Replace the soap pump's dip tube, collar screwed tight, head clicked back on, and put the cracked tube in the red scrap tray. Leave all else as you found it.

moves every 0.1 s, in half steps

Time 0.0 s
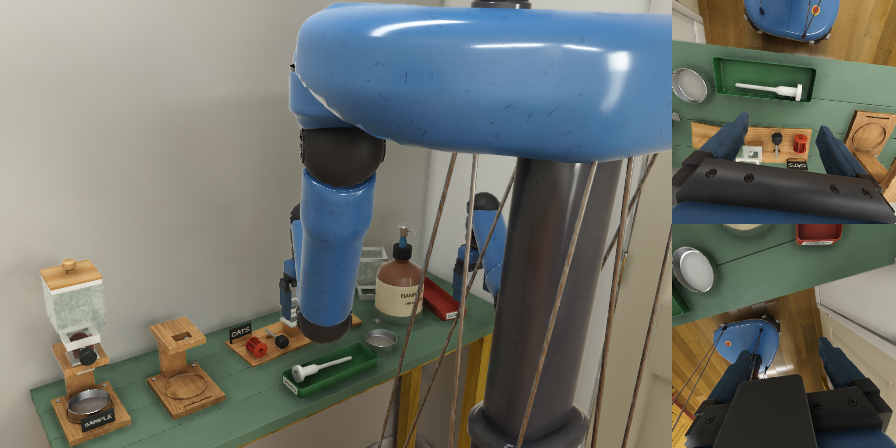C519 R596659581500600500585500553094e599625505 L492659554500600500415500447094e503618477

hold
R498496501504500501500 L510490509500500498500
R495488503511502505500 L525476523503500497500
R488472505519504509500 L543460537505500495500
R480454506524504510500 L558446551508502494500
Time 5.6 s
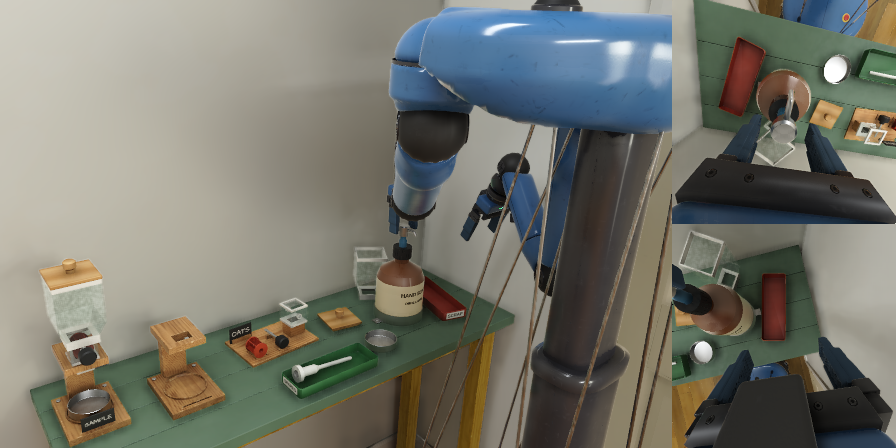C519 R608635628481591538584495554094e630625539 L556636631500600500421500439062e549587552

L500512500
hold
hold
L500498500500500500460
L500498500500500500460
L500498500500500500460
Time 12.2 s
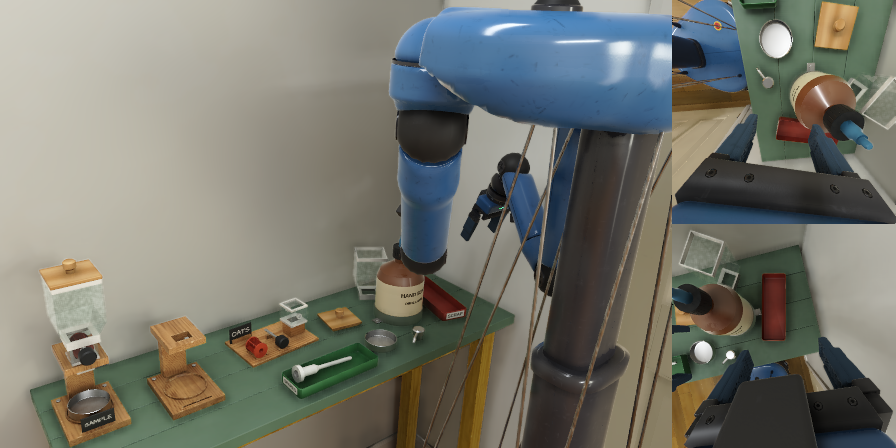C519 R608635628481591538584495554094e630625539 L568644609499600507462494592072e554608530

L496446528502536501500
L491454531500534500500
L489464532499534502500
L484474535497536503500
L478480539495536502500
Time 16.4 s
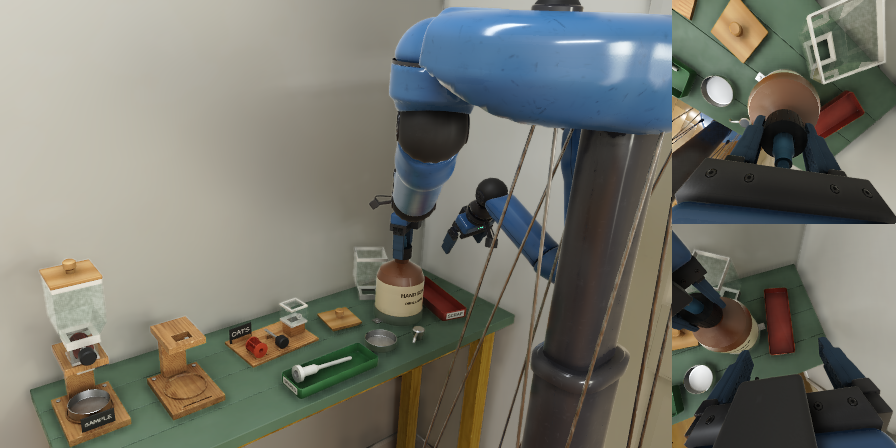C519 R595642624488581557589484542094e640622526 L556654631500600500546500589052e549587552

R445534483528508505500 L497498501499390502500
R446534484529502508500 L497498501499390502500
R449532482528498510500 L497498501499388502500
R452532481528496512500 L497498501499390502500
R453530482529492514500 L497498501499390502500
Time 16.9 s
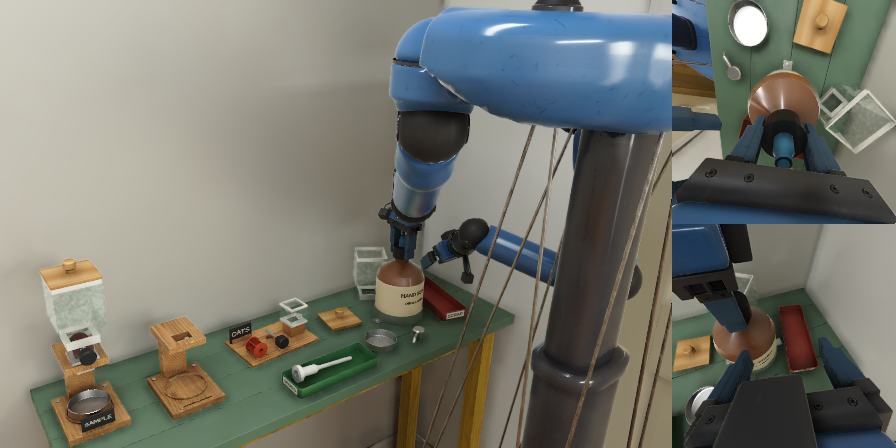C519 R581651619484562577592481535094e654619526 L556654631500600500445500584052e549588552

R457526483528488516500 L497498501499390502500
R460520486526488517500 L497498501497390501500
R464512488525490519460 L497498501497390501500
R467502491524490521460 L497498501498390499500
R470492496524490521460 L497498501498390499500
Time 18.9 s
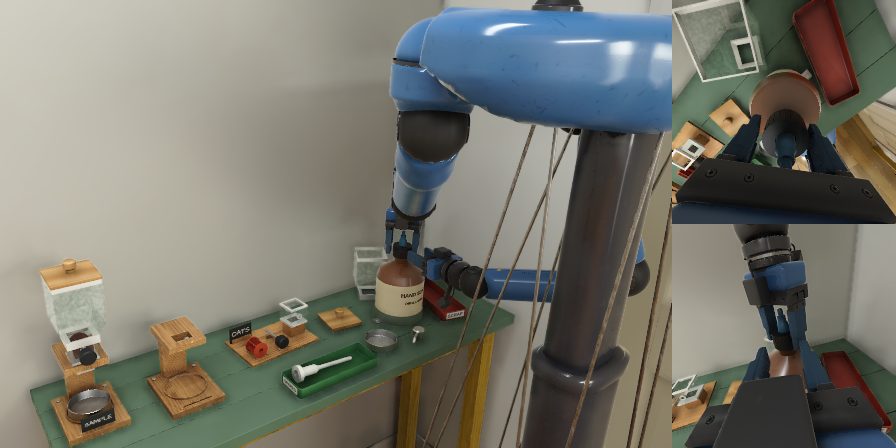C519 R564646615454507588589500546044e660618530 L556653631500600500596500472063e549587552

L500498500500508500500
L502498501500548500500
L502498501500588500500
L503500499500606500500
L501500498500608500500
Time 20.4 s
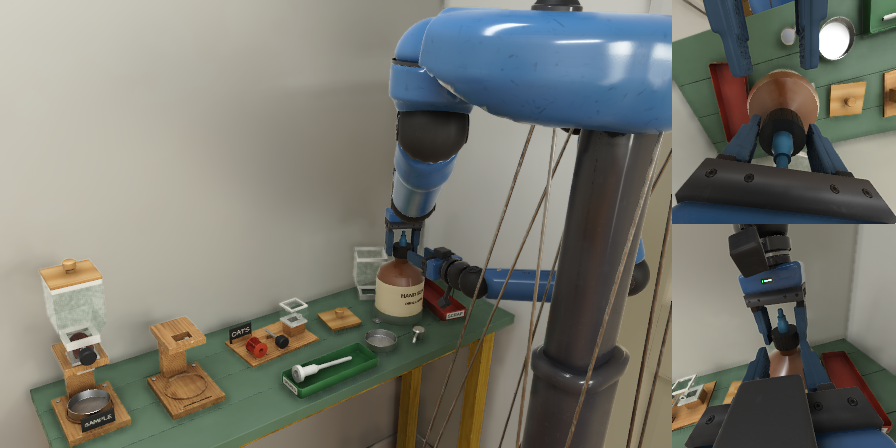C519 R564646615454507588589500546044e660618530 L556653631500600500400500491063e549588552

L500500500500608500500
L500500500500608500500
L500498500500610500500
L500498500500610500500
L500500500500608500500
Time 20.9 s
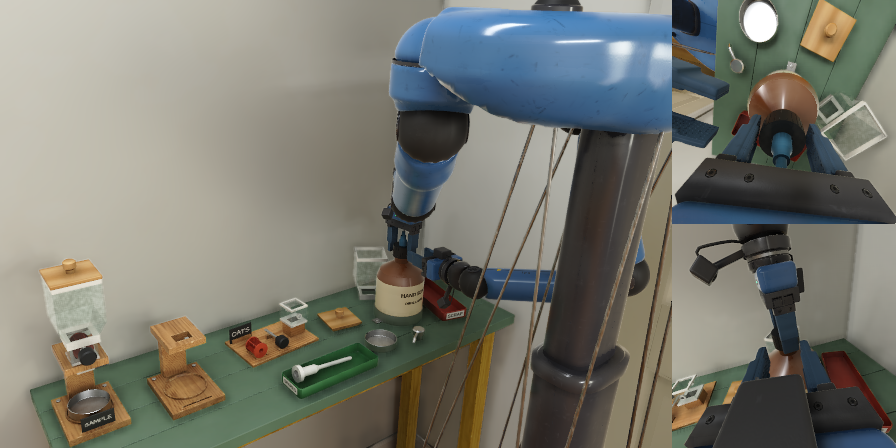C519 R564646615454507588589500546044e660618530 L556653631500600500442500582063e549588552

L500500500500608500500
L500498500500608500500
L500498500500610500500
L500500500500610500500
L500500500500608500500
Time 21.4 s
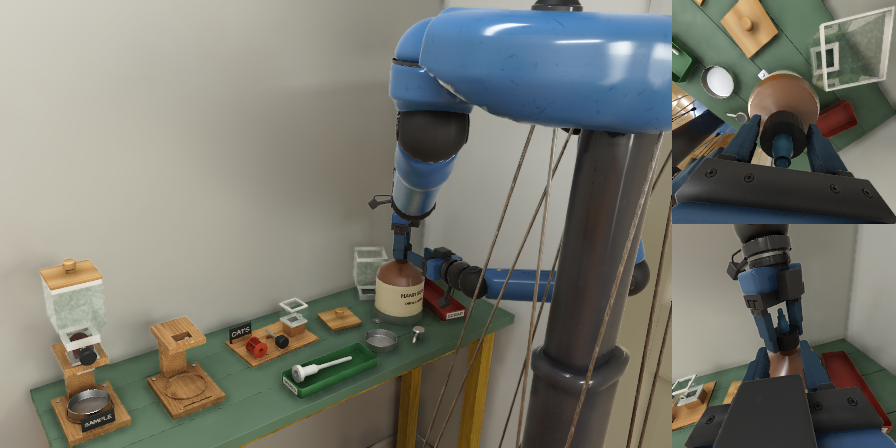C519 R564646615454507588589500546044e660618530 L556653631500600499542501591063e549587552

L501500498500608500500
L501500498500610500500
L500500500501610498500
L500498500501600498500
L500498500500562500500
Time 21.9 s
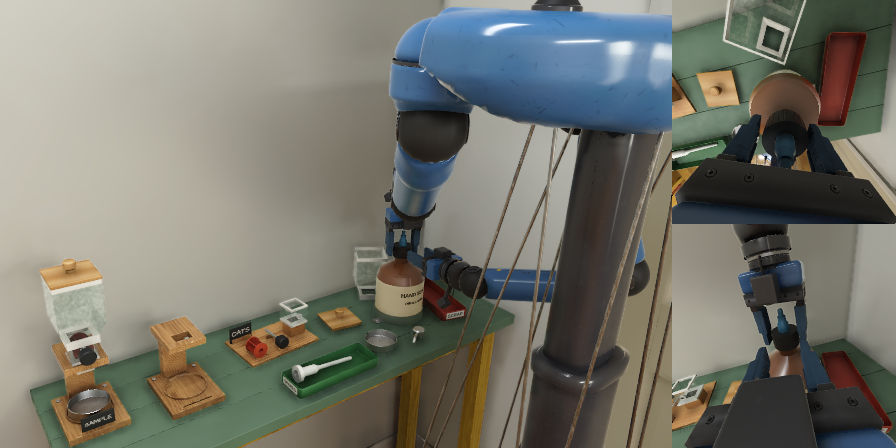C519 R564646615454507588589500546044e660618530 L556653631500600500599500517063e549587552

L500500500
hold
L500500500500500500475
hold
hold
hold
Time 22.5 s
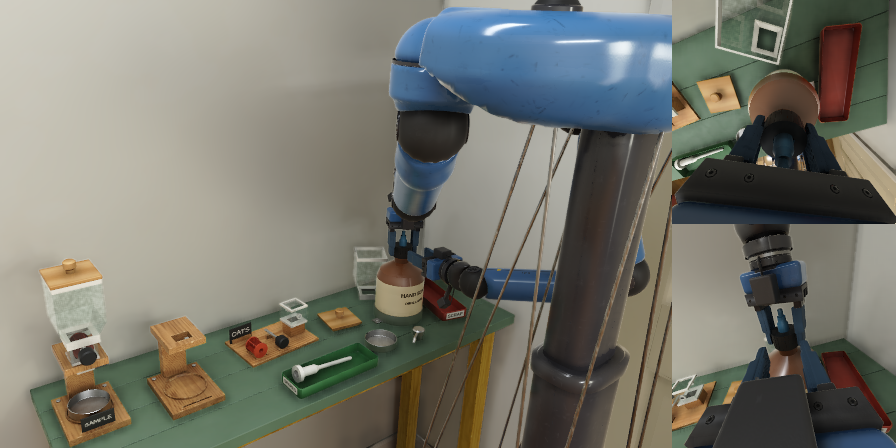C519 R564646615454507588589500546044e660618530 L556653631500600499599500513053e550587552

hold
hold
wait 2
L498498499500454500500
L496498499500406500500
L496498499499392502500
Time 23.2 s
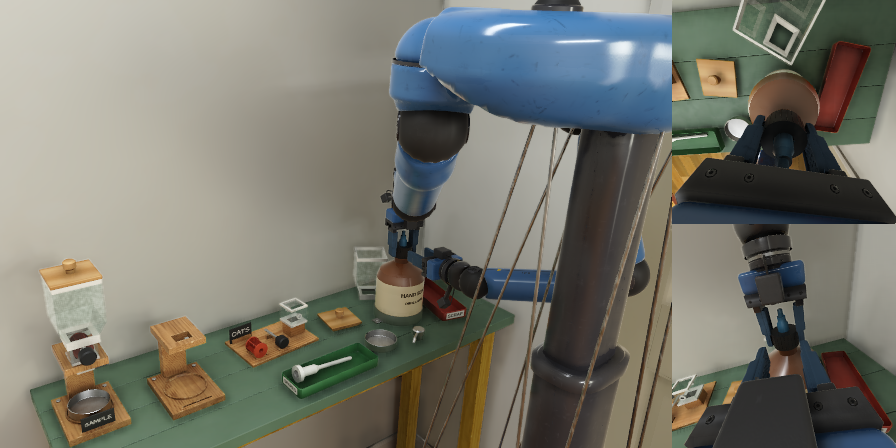C519 R564646615454507588589500546044e660618530 L556653631500600500589500546053e549588552

L498498499499392502500
L498498499499390502500
L498498499499390502500
L498498499499392502500
L498498499499392502500
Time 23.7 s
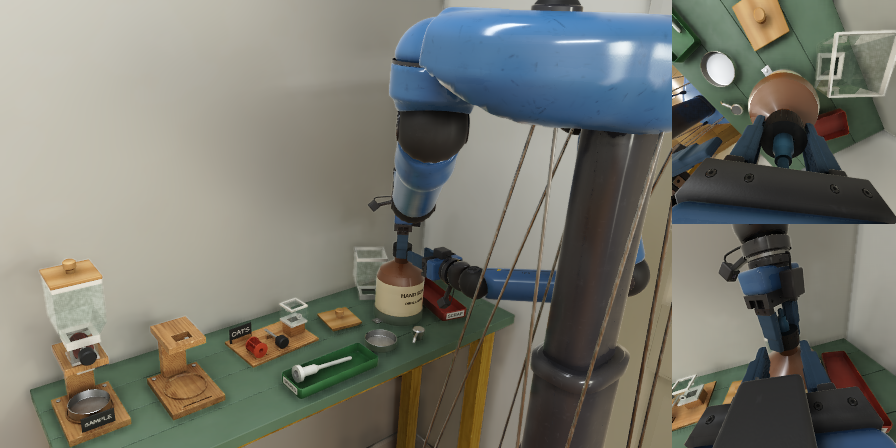C519 R564646615454507588589500546044e660618530 L556653631501600500515500599053e549588552

L497498501499390502500
L497498501499390502500
L497498501497390501500
L497498501497390501500
L497498501497392501500
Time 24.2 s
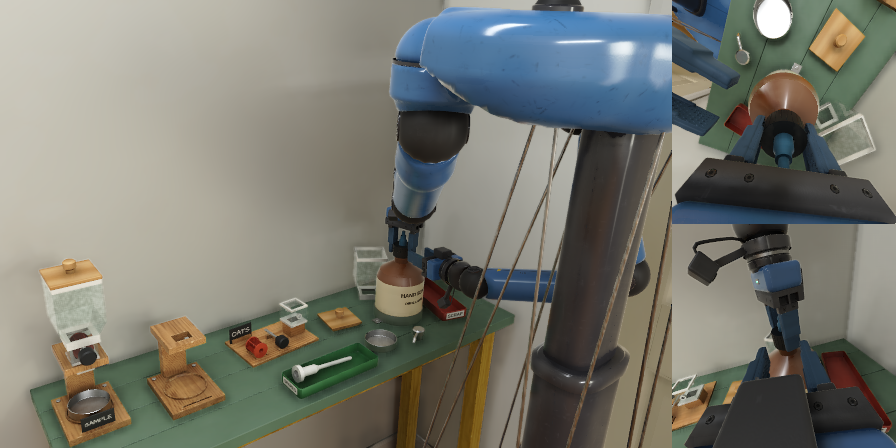C519 R564646615454507588589500546044e660618530 L556653631500600500416500554053e549588552

L497498501498392499500
L497498503498390499500
L497498503498390499500
L497498503498392499500
L497498503498392499500
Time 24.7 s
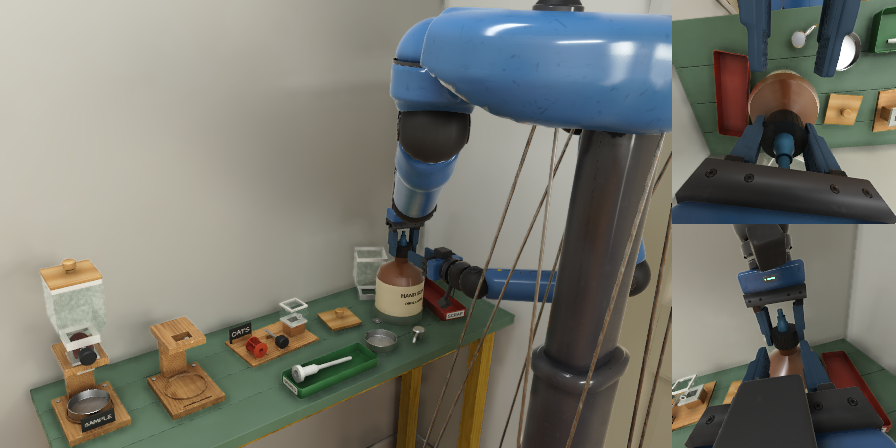C519 R564646615454507588589500546044e660618530 L556653631500600500407500464053e550588552

L497498503500390500500
L497498503500390500500
L495498502500392500500
L495498502500392500500
L495498502500390500500
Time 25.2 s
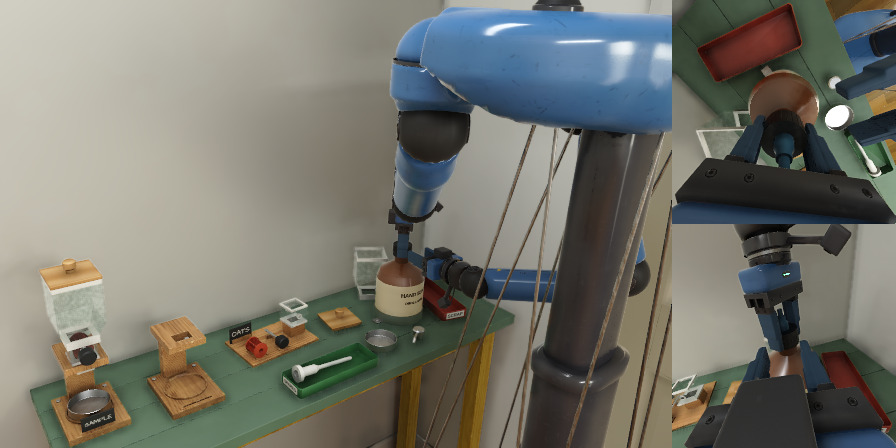C519 R564646615454507588589500546044e660618530 L556653631500600500495500400053e550588552

L495498502500390500500
L495498502500390500500
L496498501500390500500
L496498501500392500500
L496498501500400500511
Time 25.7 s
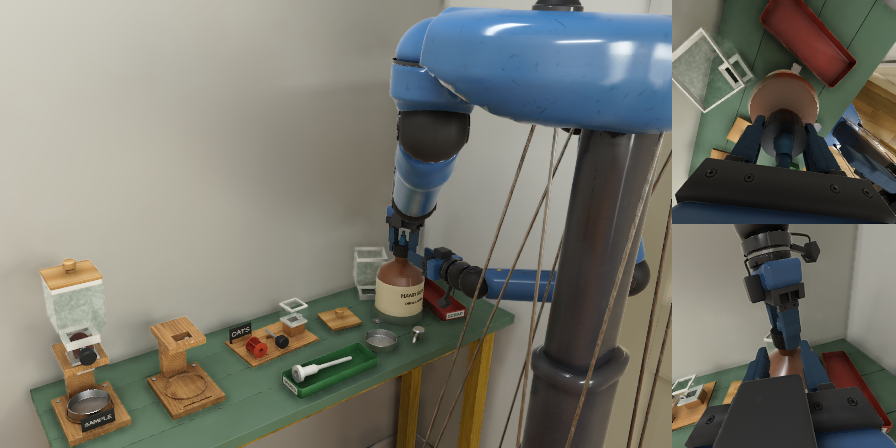C519 R564646615454507588589500546044e660618530 L556652631500600500584500446053e550588552

L496498501500436500500
hold
hold
L498500499500500500500
hold
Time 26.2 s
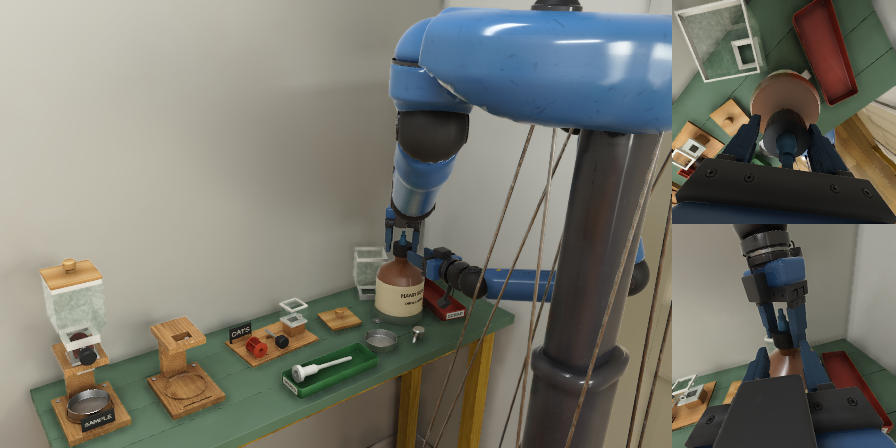C519 R564646615454507588589500546044e660618530 L555652632500600500596500471064e549588552

L503500499500508500500
L503500499500548500500
L501500498500588500500
L500500500500604500500
L500500500500608500500
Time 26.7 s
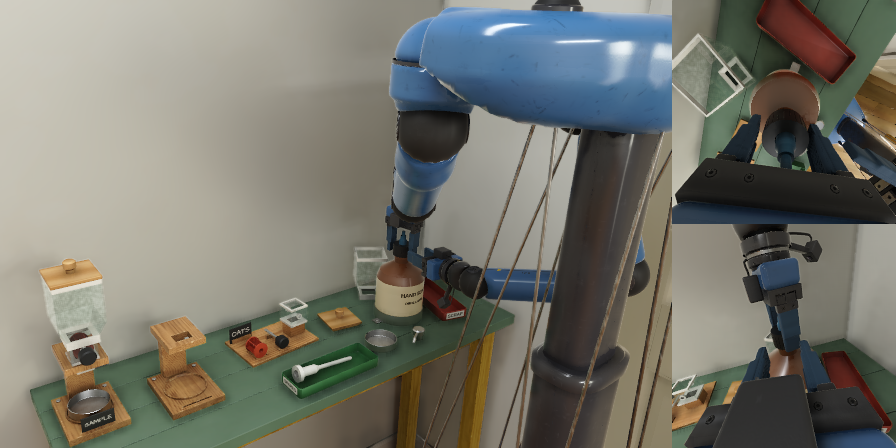C519 R564646615454507588589500546044e660618530 L556652631500600500566500425064e549588552

L500498500500610500500
L500498500500610500500
L500500500500610500500
L500500500500608500500
L500498500500608500500
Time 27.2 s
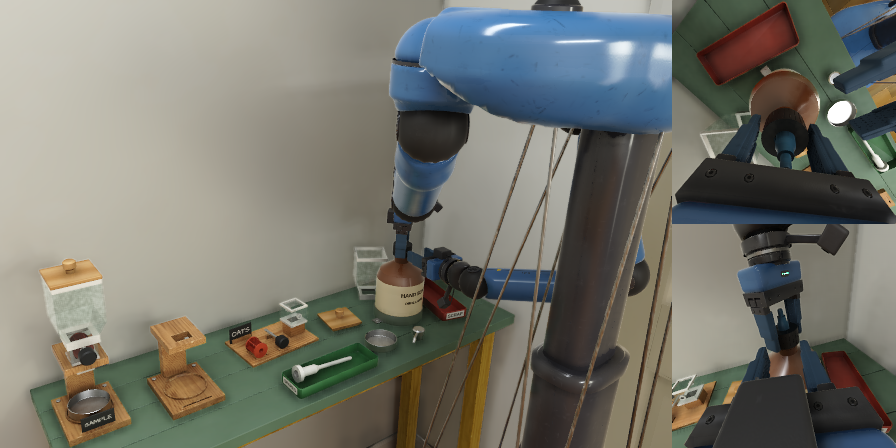C519 R564646615454507588589500546044e660618530 L556652632500600500468500405064e550588552

L500498500500610500500
L501500498500610500500
L501500498500608500500
L500500500498608499500
L500500500498608499500
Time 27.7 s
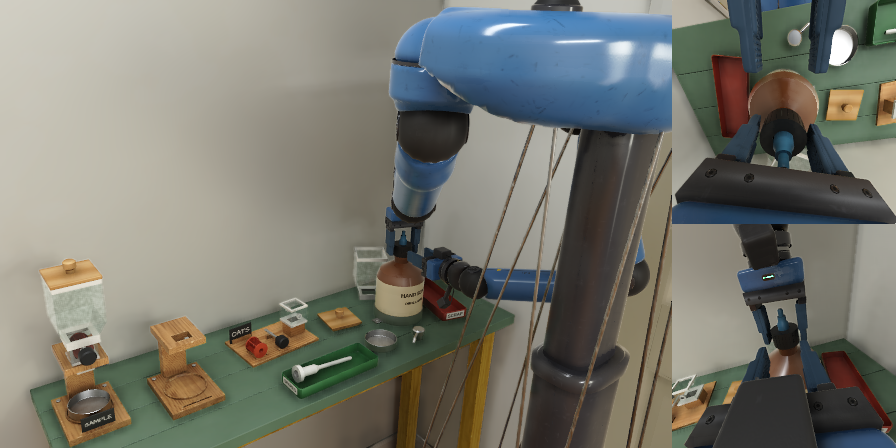C519 R564646615454507588589500546044e660618530 L556652631500600500402500480064e550587552

L500498500500608500500
L498500499500610500500
L500500500500610500500
L500498500500608500500
L500498500500608500500
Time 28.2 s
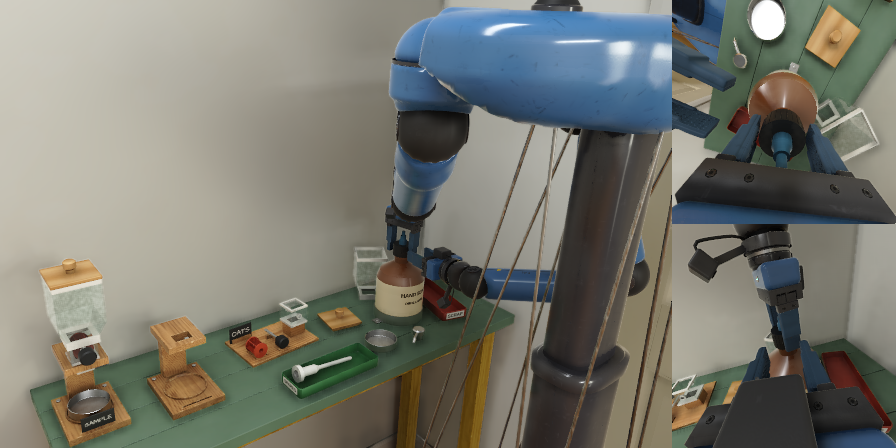C519 R564646615454507588589500546044e660618530 L556652632500600500426500568064e550587552

L501500498500610500500
L501500498500610500500
L500500500500608500500
L500500500500608500500
L500498500500608500500
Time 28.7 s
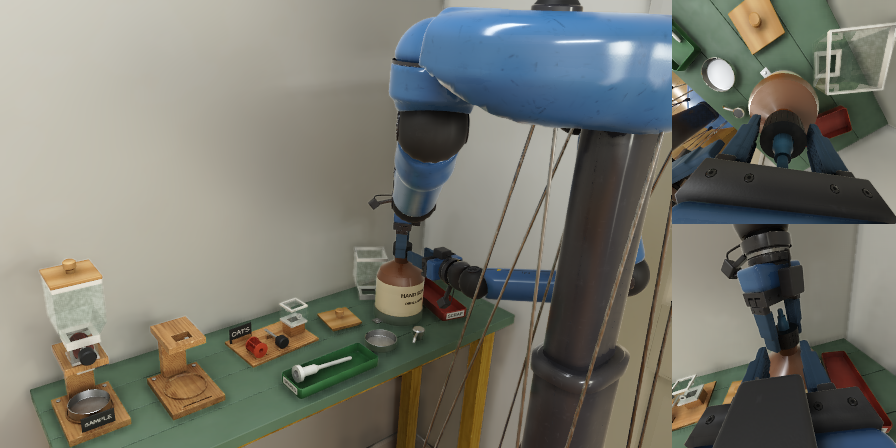C519 R564646615454507588589500546044e660618530 L556652631500600500532500595064e550588552

L500500500500608500500
L500500500500610500500
L500498500500610500500
L500498500498600499500
L501500498498562499500
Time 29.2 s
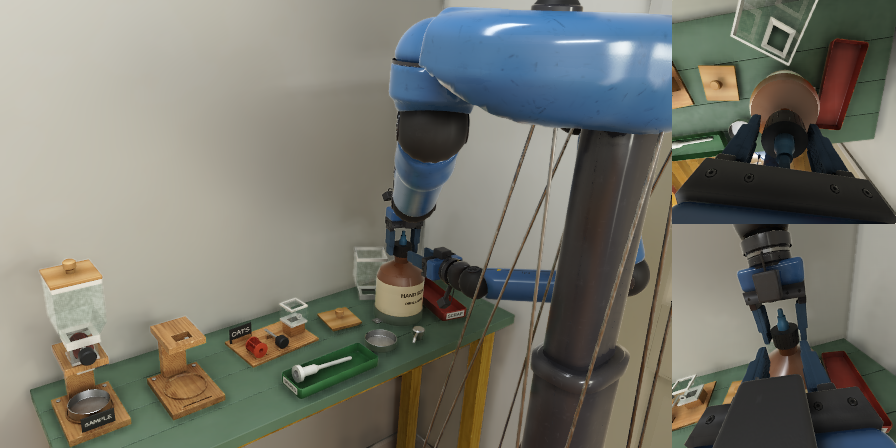C519 R564646615454507588589500546044e660618530 L556652631500600499597500522064e550587552

L500500500500522500500
hold
L500498500500498500475
hold
hold
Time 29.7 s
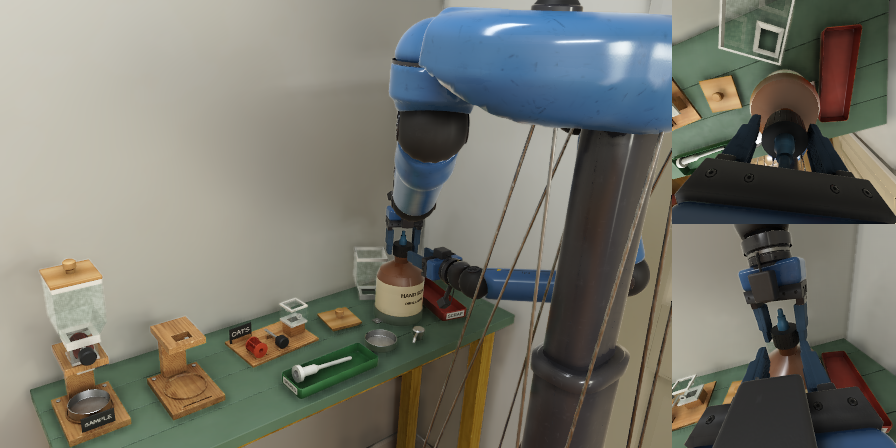C519 R564646615454507588589500546044e660618530 L556652631500600499599500513064e550587552

hold
hold
hold
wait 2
L498498499
L498494499500494500500
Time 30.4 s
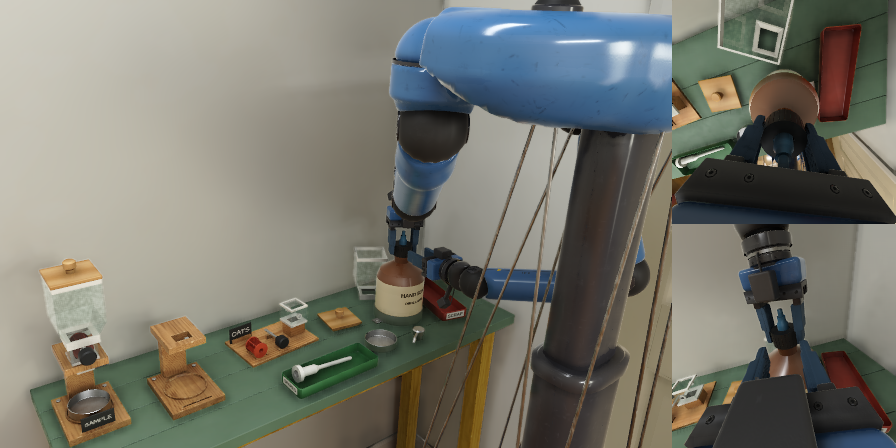C519 R564646615454507588589500546044e660618530 L556652631500600499599500513052e550587552

L498494499500454500500
L498494499502412501500
L498494499502394501500
L498494499502390501500
L498494499500390500500
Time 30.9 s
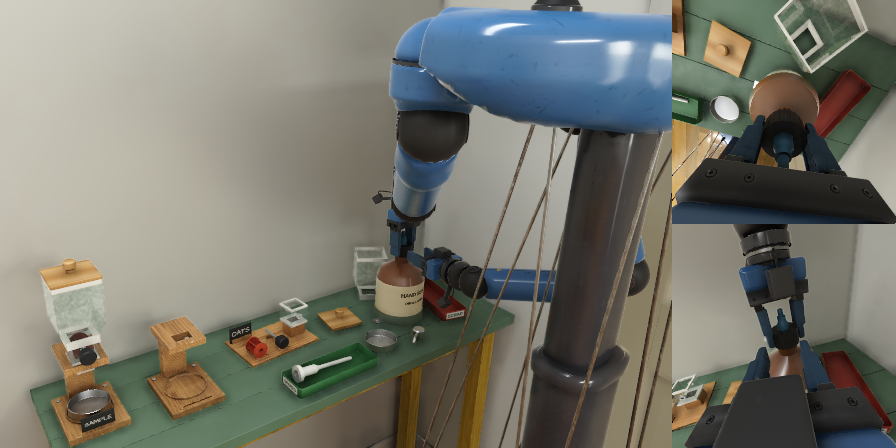C519 R564646615454508588589500546044e660618530 L556652631500600499570500571052e549588552

L498494499499390502500
L497494501501390503500
L497494501499392502500
L500494500499392502500
L499498502500392500500
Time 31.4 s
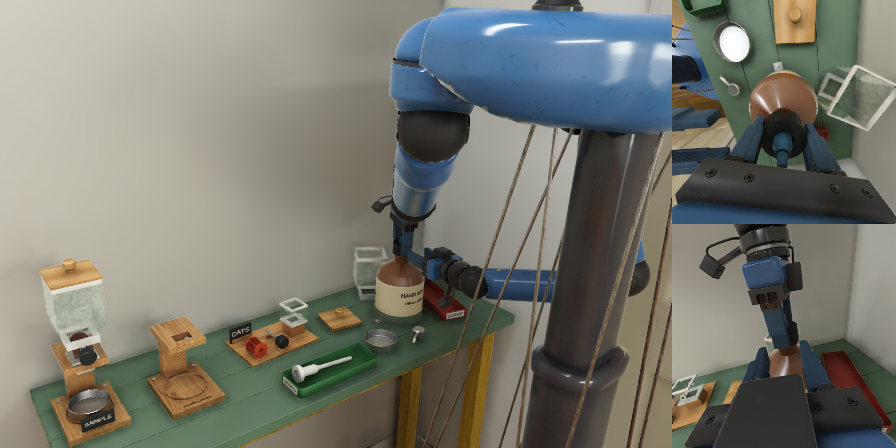C519 R564646615454507588589500546044e660618530 L556651631500600500464500593052e549588552

L500500500500390500500
L500498500500390500500
L501498498500392500500
L501500498500392500500
L500500500500392500500
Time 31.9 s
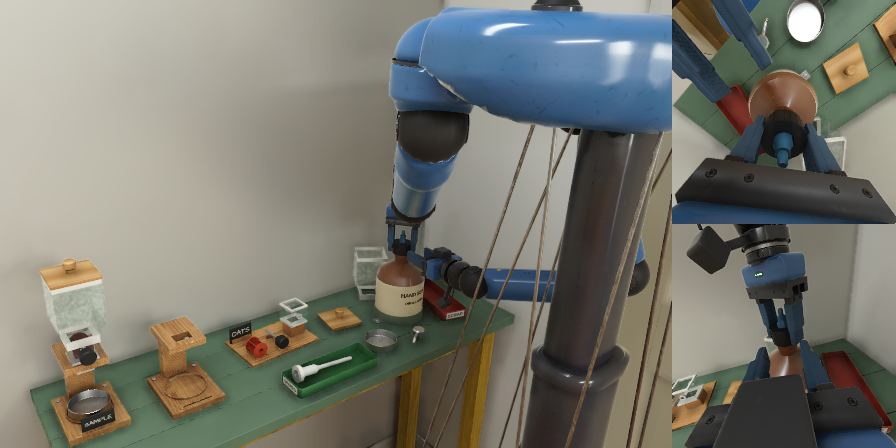C519 R564646615454507588589500546044e660618530 L556651631500600500401500515052e549588552

L500498500500390500500
L500498500500390500500
L500500500500392500500
L500500500500392500500
L500498500500390500500
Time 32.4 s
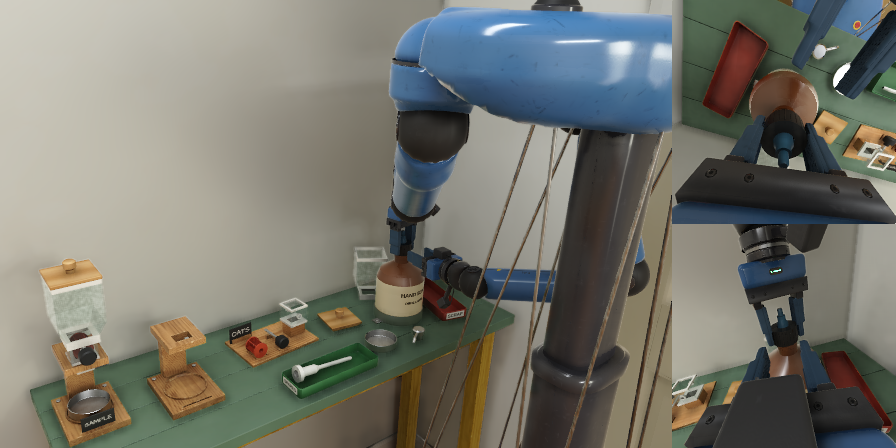C519 R564646615454507588589500546044e660618530 L556651631500600500438500422052e549588552

L500498500500392500500
L500498500500392500500
L500498500500390500500
L500498500500390500500
L500498500500392500500
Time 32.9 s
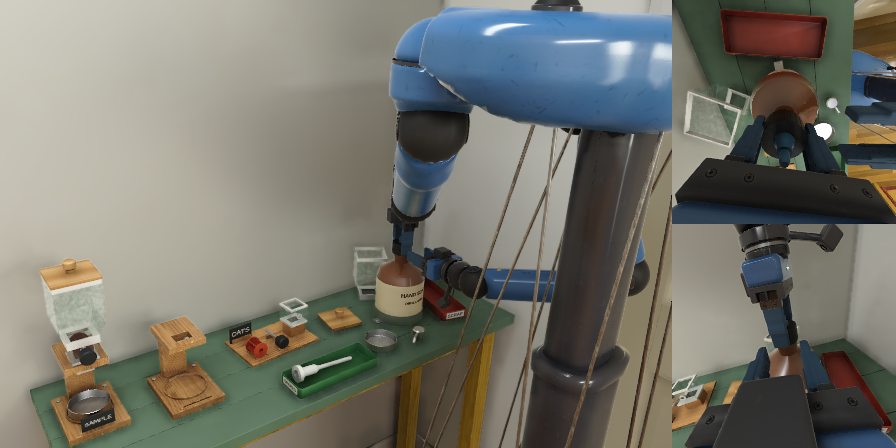C519 R564646615454507588589500546044e660618530 L556651631500600500537500407052e549588552

L500498500499392502500
L500500500499392502500
L500500500500398500500
L501498498500438500500
L501498498500480500500
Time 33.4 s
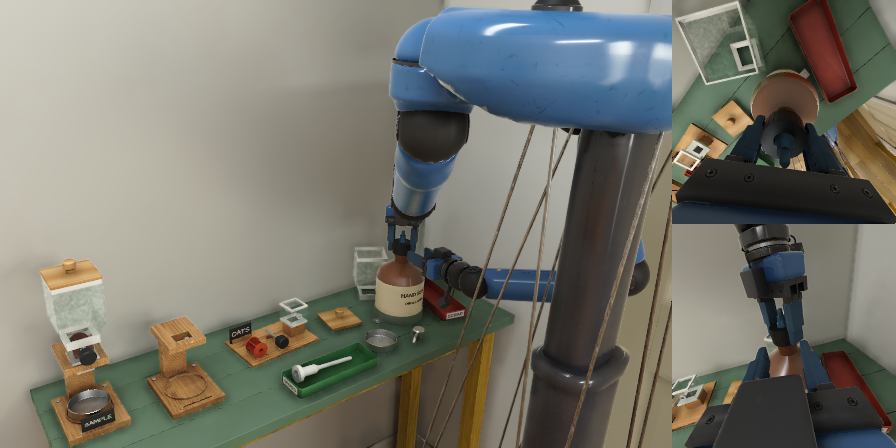C519 R564646615454507588589500546044e660618530 L556651631500600499595500470052e549587552

L500500500
hold
hold
L500504500
L500508500500500500510
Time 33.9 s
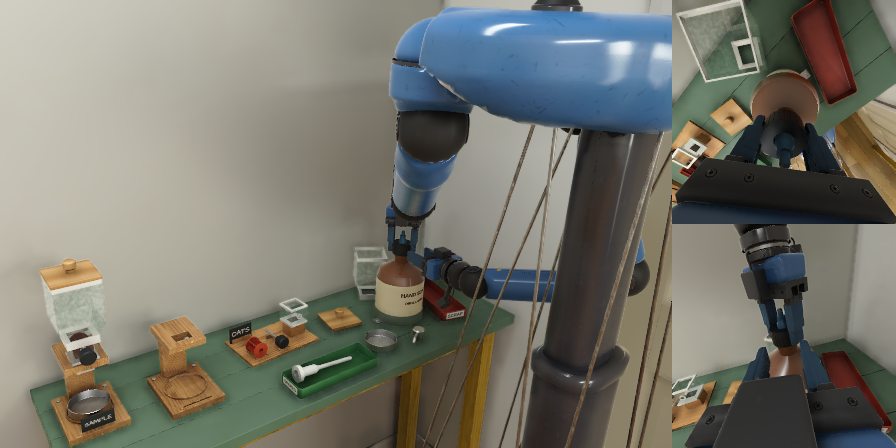C519 R564646615454507588589500546044e660618530 L556651631500600499596500471053e549587552

L501506498500500500508
hold
L498500499
L498496499
L500482500
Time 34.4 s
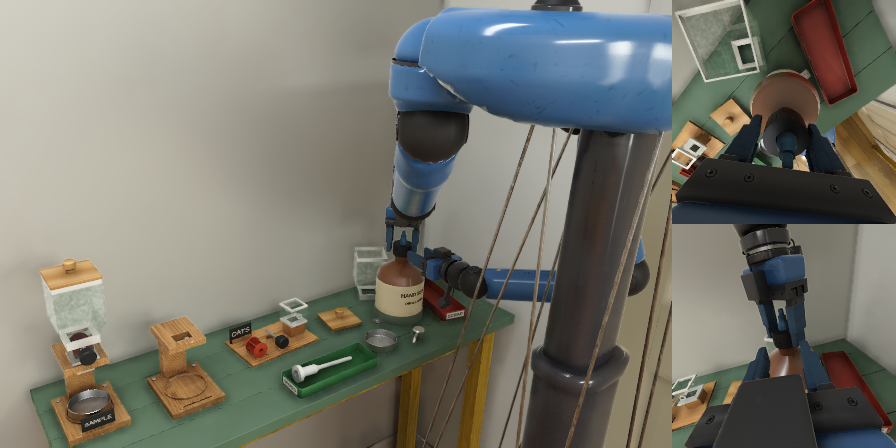C519 R564646615454508588589500546044e660618530 L556651631500600499596500471060e549588552

L500468500
L500464500
L501472498
L501484498
L500496500
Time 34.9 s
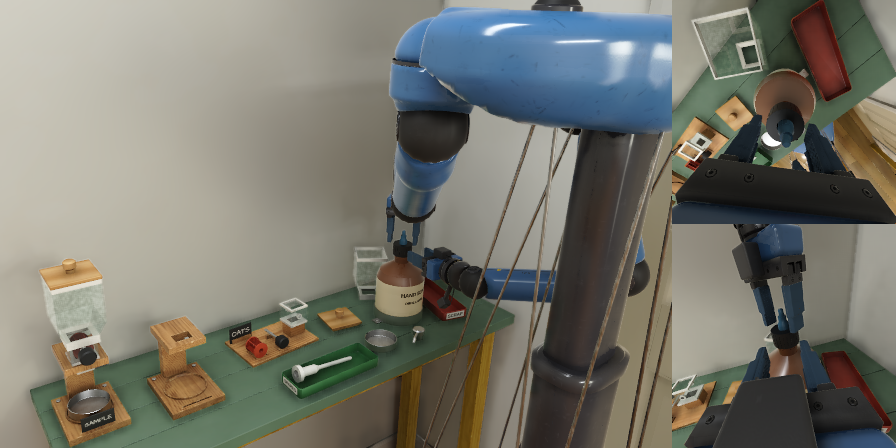C519 R564646615454507588589500546044e660618530 L556644631500600499596500471060e549588552

hold
L500500500500500500460
L500498500500500500460
L500500500500500500460
hold
hold
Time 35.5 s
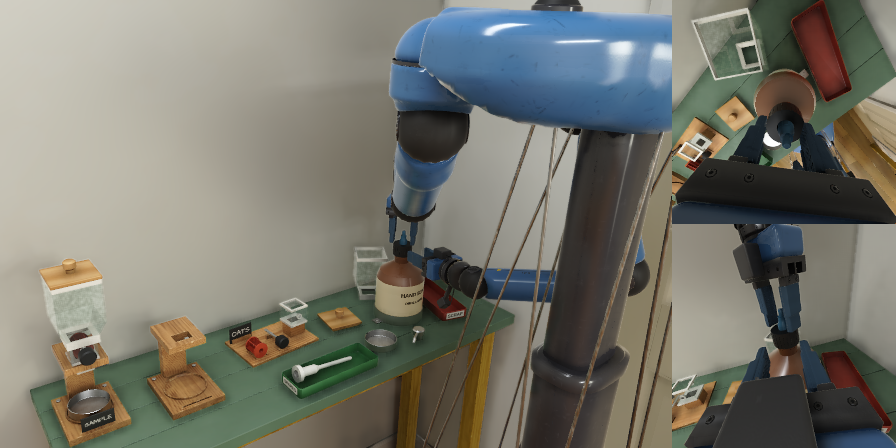C519 R564646615454507588589500546044e660618530 L556645631500600499596500471040e549588552

L501498498500500500460
L501498498500500500467
hold
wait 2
L499492502
L499484502
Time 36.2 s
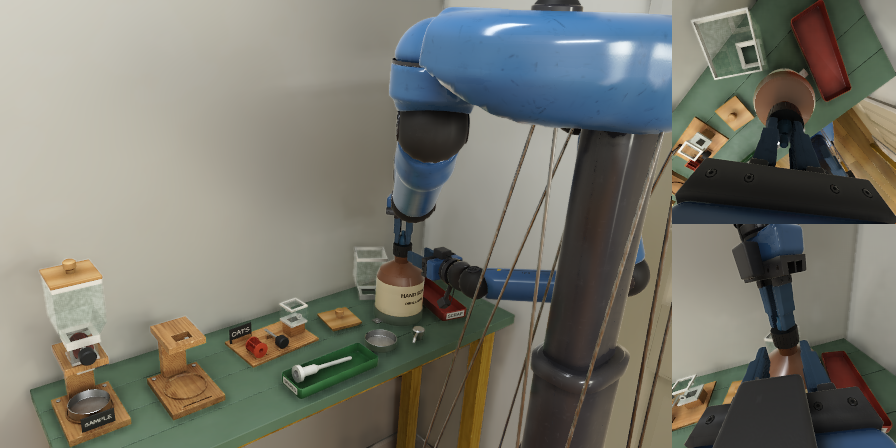C519 R564646615454507588589500546044e660618530 L556644631500600499596500471020e549588552

L500484500
L498488499
L498490499
L498486499
L498480499
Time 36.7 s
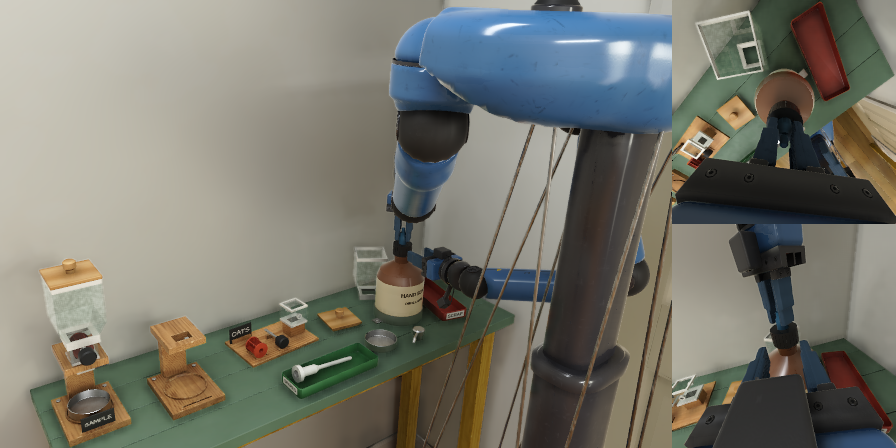C519 R564646615454508588589500546044e660618530 L556642632500600499596500471020e549588552

L500478500
L500470500
L500460500
L500462500
L500470500
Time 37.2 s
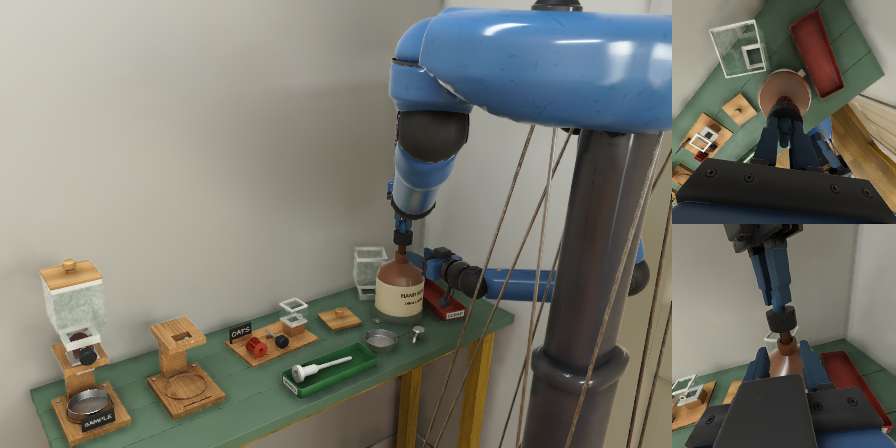C519 R564646615454508588589500546044e660618530 L556633632500600500596500471020e549586553

L501484498
L501494498
hold
hold
R491500520502500501500
